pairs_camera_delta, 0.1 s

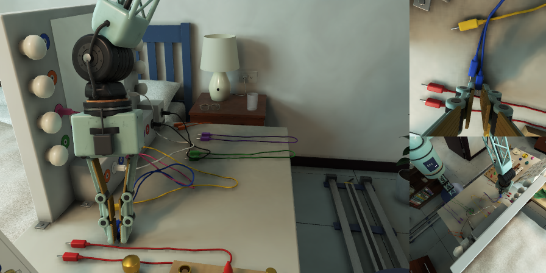R -175 189 690, 3 98 17, 100 -4 3, 12. Camera 479, -2 -91 -41

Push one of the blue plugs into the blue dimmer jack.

position x=+3 y=-4 z=-2 rotation rx=+0.1 ry=+4.1 rz=+1.8 grip=-12
